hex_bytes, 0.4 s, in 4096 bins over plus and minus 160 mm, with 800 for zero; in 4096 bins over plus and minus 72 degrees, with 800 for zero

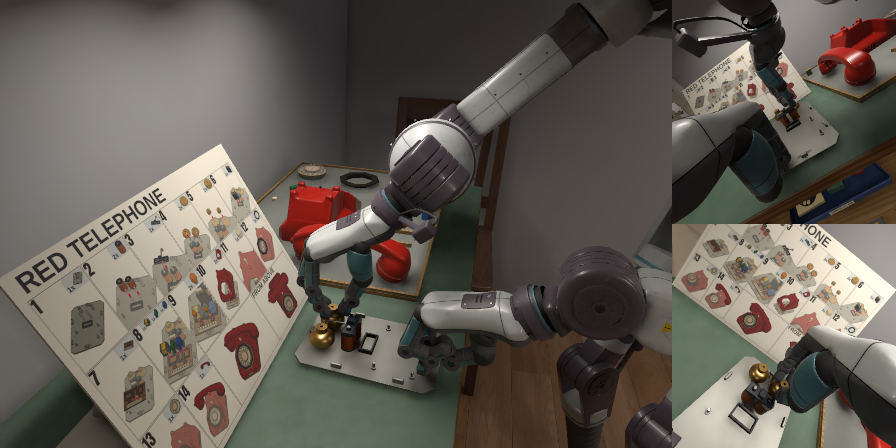R 0 450 626, -5 100 2, -99 -5 15, 9, tips 19 40 153, 34 67 154, 8 72 155. L 133 479 519, -25 96 10, 91 27 -31, 0, tips 30 -54 100, 25 -62 154, 8 -54 93. Base. Camera 503, 0 44 90, 100 -1 0

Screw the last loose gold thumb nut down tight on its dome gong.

7FF8047B580582F48ED368127DB80080287E80280385C7FB800800800800800800FFF800800800800800800800800800800800800
